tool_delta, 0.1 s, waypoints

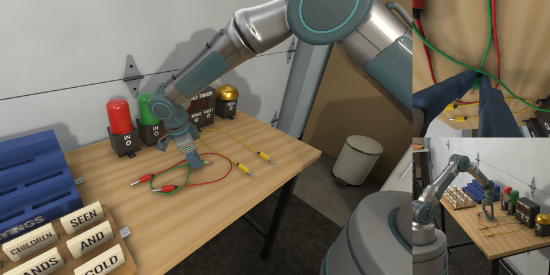R -19 454 554, 30 93 20, -25 -12 96, 13. Base. Camera 471, 2 55 84, 100 -4 0

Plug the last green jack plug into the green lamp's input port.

R491506464492509475487 B500500500
